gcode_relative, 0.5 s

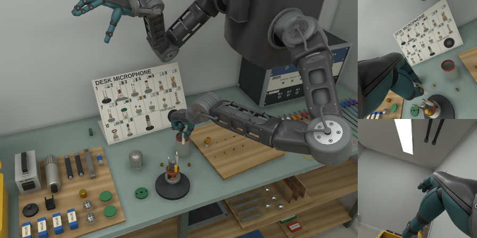R 582 -62 629, 76 30 -57, 61 -7 79, 96, tips 15 -12 123, 21 106 124, 4 106 125, -13 107 122. L 349 102 253, 2 -4 -100, -30 95 -5, 0, tips 15 -35 124, 16 -55 126, 6 -45 65, -10 -42 57. Base. Camera 734 885 1009, -33 -71 -62, -91 41 2

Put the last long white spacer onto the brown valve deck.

T2 G91 G1 X56.1 Y17.3 Z-6.0 A-0.1 B-0.1 C-0.9 S0.0
